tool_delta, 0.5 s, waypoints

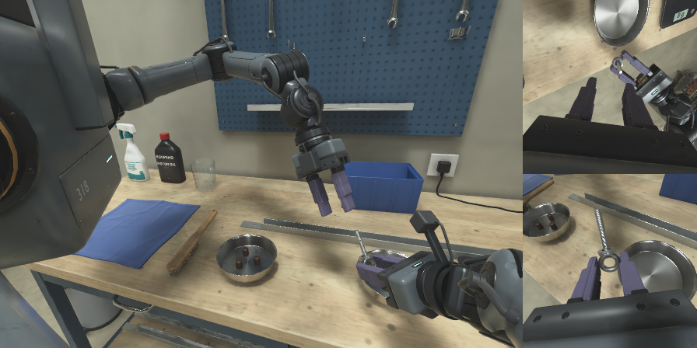R 189 344 354, -28 51 81, 92 -10 38, 31. L 133 248 416, 27 86 -44, 67 -50 -55, 40. Base. Camera 452, -2 38 92, 100 5 0

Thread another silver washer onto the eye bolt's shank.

R500500500500500500471 L500500500500501500500 B518521558
